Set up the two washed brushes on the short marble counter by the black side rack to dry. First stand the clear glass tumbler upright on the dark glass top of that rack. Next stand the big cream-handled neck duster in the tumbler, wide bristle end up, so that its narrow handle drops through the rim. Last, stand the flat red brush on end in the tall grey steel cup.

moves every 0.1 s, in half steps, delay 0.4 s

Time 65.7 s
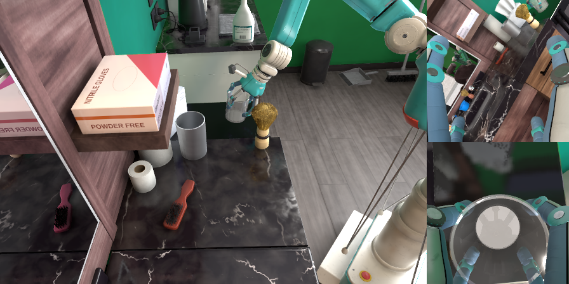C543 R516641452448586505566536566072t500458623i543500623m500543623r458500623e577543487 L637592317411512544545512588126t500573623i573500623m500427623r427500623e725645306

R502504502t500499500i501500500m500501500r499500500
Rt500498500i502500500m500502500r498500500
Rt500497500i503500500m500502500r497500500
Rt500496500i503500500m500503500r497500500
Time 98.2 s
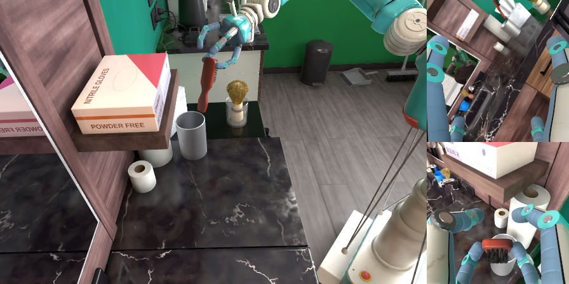C543 R496578419431530434466567566048t500471623i530500623m500532623r467500623e587543497 L637592317411512544545512588126t500573623i573500623m500427623r427500623e724645306

Rr521500493
Rr521500493
Rm500480493r522500493
R500498500
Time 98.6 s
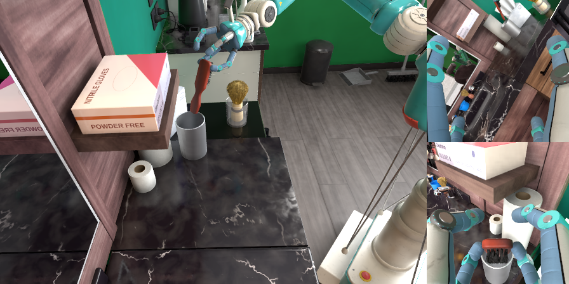C543 R493580421429523433464569563048t500471623i530500623m500532623r467500623e586549499 L637592317411512544545512588126t500573623i573500623m500427623r427500623e724645306

R500504498498500500500m500479493r522500492
R496516493497500503500r523500492
R489530486498500500500
R482542481503500497500m500478492
R475546477509500492500r524500491
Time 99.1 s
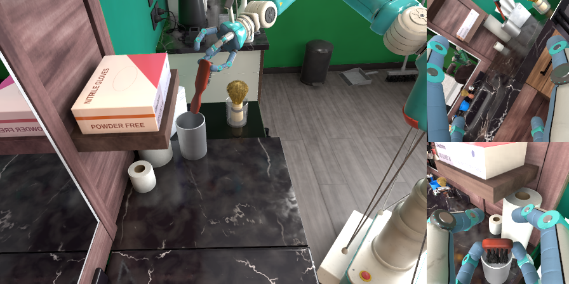C543 R493580421429523434463568563048t500471623i530500623m500532623r468500624e586548499 L637592317411512544545512588126t500573623i573500623m500427623r427500623e724645306

R472542475512500487500
R479530480508500490500m500477492
R490516490505500493500r525500491
R493510495505500495500r525500490
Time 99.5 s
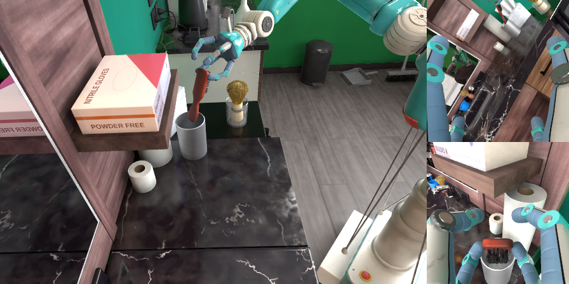C543 R491586418429523433463569563048t500471623i530500623m500532623r468500624e581550496 L637592317411512544545512588126t500573623i573500623m500427623r427500623e724645306

R495510495505500497500m500476491
R494510493503502495500r526500490
R493510495503502495500m500475491
R493510495505502495500
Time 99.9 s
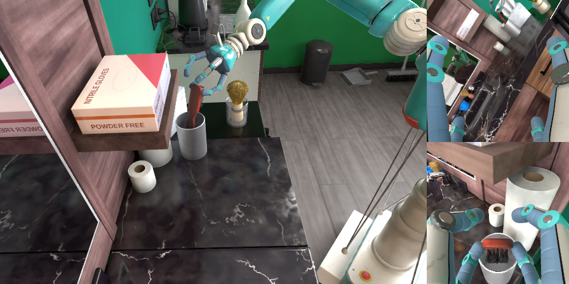C543 R486594413431532435468567567048t500471623i530500623m500532623r468500624e575551491 L637593317411512544545512588126t500573623i573500623m500427623r427500623e724645306

R493508495505502497500r526500489e491496488 Le500500500
R495508497505502497500m500474490r527500489
R497510495505500495500
R496500493503500495500
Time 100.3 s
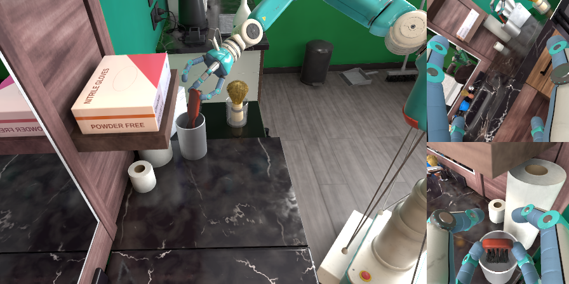C543 R485597412432536436470566569048t500471623i530500623m500532623r468500623e573551489 L637592317411512544545512588126t500573623i573500623m500427623r427500623e724645306

R497508497503500495500m500473489
R495510497503500497500r528500488
R495510497503500497500m500472489
R495508497503500495500
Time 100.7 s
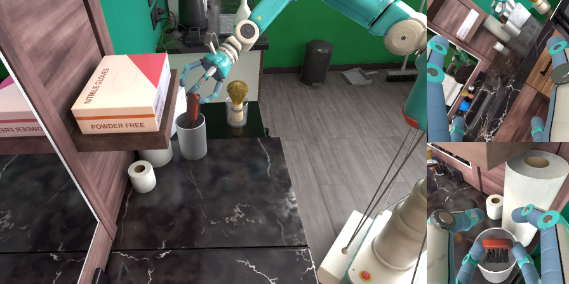C543 R483600411433540438473565571048t500471623i530500623m500532623r468500623e572551486 L637592317411512544545512588126t500573623i573500623m500427623r427500623e724645306

R497508497503500495500
R495516495505500497500
R494526493505500495500m500471488r529500487
R495530495503500495500
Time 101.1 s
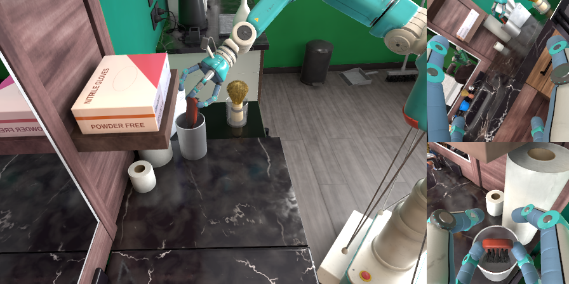C543 R482603410434544439475563573048t500471623i530500623m500532623r469500623e570550483 L637592317411512544545512588126t500573623i573500623m500427623r427500623e724645306

R498524498t500499500i501500500
R498512502t500490500i510500500m500480491r520500491
Rt500489500i511500500m500482492r518500492
R502500502i509500500m500483492r516500492
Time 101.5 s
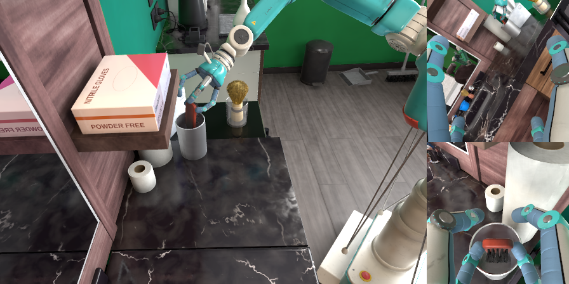C543 R481607409436548440477562575048t500471623i530500623m500532623r469500623e568550479 L637592317411512544545512588126t500573623i573500623m500427623r427500623e724645306

Rm500485493r515500493
Rm500486494r513500494
Rm500487496r512500496
Rm500489497r511500497
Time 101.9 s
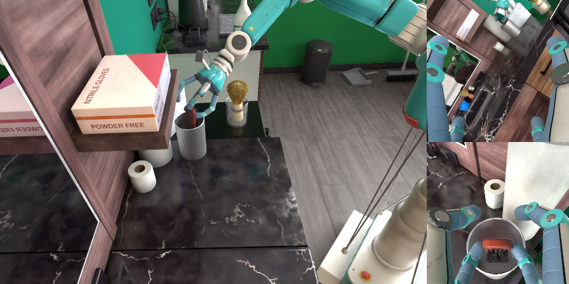C543 R480611408436549440477562575056t500463623i536500623m500532623r468500623e567553479 L637592317411512544545512588126t500573623i573500623m500427623r427500623e724645306

Rm500490497r509500497
Rm500491498r508500498
Rm500493499r507500499
Rm500494499r506500499
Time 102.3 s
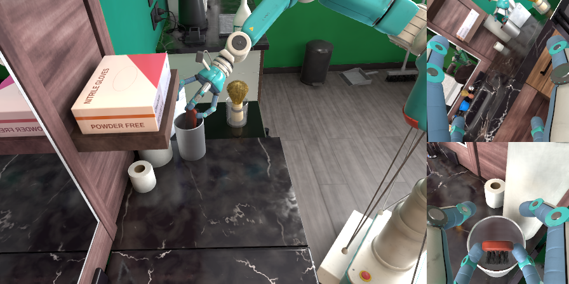C543 R481611408437549440477562575060t500460623i540500623m500532621r468500621e567553479 L637592317411512544545512588126t500573623i573500623m500427623r427500623e724645306

Rm500495500r504500500
Rm500497500r503500500
Rm500498500r502500500
Rm500499500r501500501
Rm500500501r500500501
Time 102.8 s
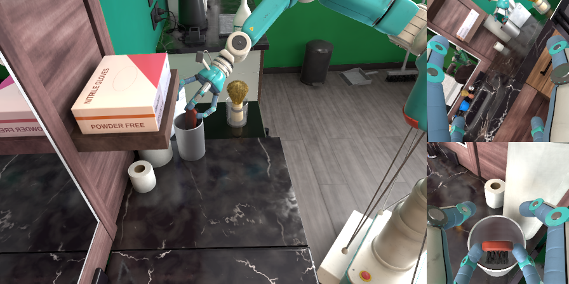C543 R481611408436549440477562575060t500460623i540500623m500533622r467500621e567553479 L637592317411512544545512588126t500573623i573500623m500427623r427500623e724645306

Rm500501500r499500501
Rm500502500r498500500
Rm500503500r498500500
Rm500503500r497500500
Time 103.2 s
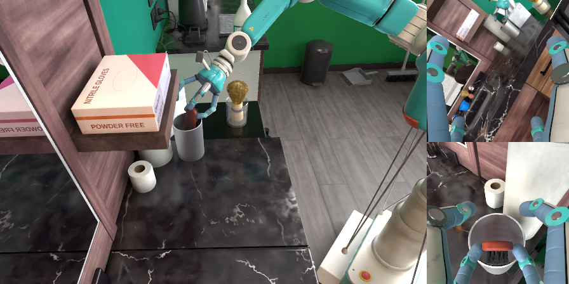C543 R480611408436549440477562575061t500460623i540500623m500534622r466500622e567553479 L637592317411512544545512588126t500573623i573500623m500427623r427500623e724645306

Rm500504500r497500500
Rr497500500
hold
R504488501r498500500
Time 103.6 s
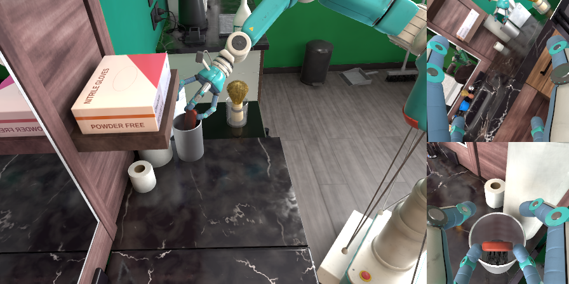C543 R480611408437549440477562575063t500460623i540500623m500536623r464500623e567553479 L637592317411512544545512588126t500573623i573500623m500427623r427500623e724645306

R509478504t500497500i504500500m500504500r496500500
R516472507t500492500i509500500m500509500r491500500
R519476510t500492500
R519478510
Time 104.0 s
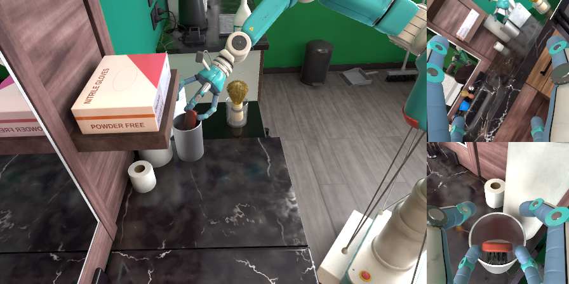C543 R480611408437549440477562575067t500460623i540500623m500539623r461500623e567553479 L637592317411512544545512588126t500573623i573500623m500427623r427500623e724645306

R519478510r497500500
R521476510
R525476513
R532478516502498500500
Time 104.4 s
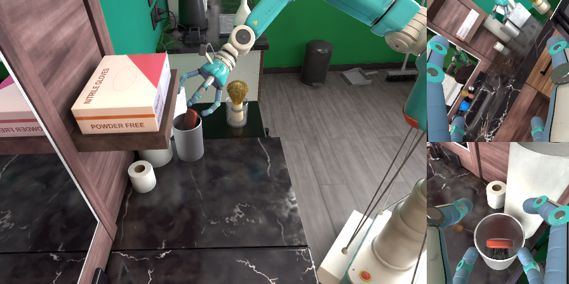C543 R483606410436549441477562575079t500454623i546500623m500546623r454500623e569548481 L637592317411512544545512588126t500573623i573500623m500427623r427500623e724645306

R537478519
R539478520500500500500
R541478520
R552476524
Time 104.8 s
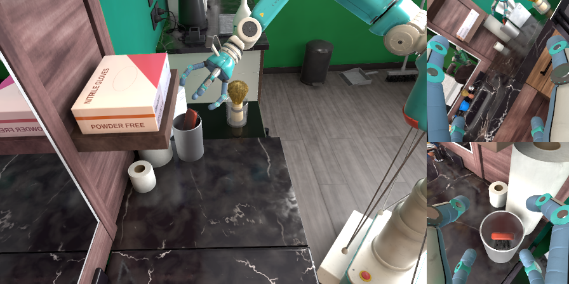C543 R487602412436549441477562575084t500451623i548500623m500548623r452500623e573544483 L637592317411512544545512588126t500573623i573500623m500427623r427500623e724645306

R564474529
R554478525
R536486515
R516494507
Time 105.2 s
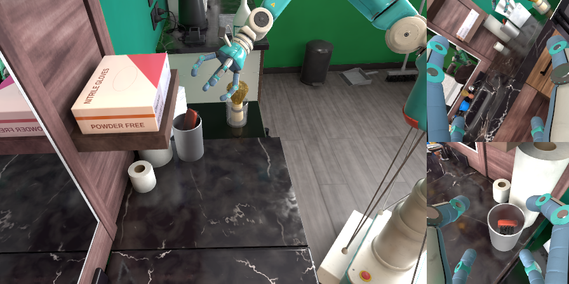C543 R496597416436549441477562575084t500451623i548500623m500548623r452500623e581539488 L637592317411512544545512588126t500573623i573500623m500427623r427500623e724645306

hold
hold
hold
hold
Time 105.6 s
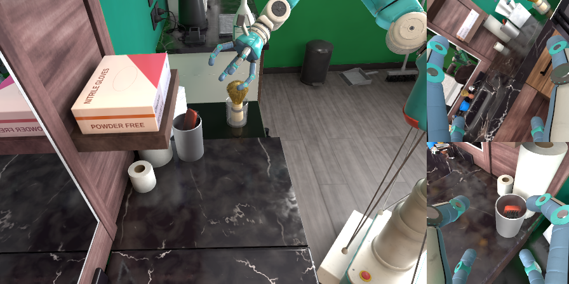C543 R507593421436549441477562575084t500451623i549500623m500548623r452500623e591534493 L637592317411512544545512588126t500573623i573500623m500427623r427500623e724645306

hold
hold
hold
hold
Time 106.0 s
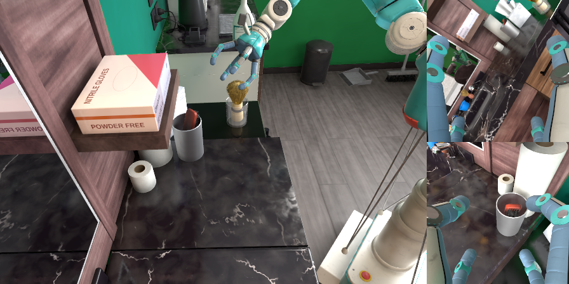C543 R507593421436549441477562576084t500451623i549500623m500548623r452500623e592534493 L637592317411512544545512588126t500573623i573500623m500427623r427500623e724645306

hold
hold
hold
hold
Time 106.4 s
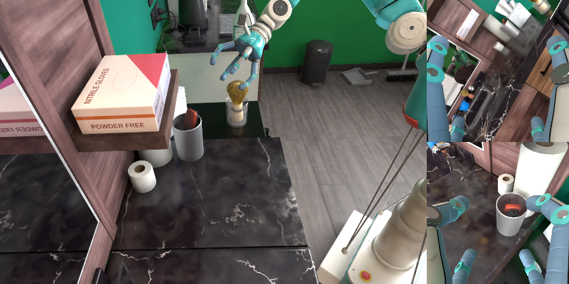C543 R507593421436549441477562576084t500451623i549500623m500548623r452500623e592534493 L637592317411512544545512588126t500573623i573500623m500427623r427500623e724645306

done
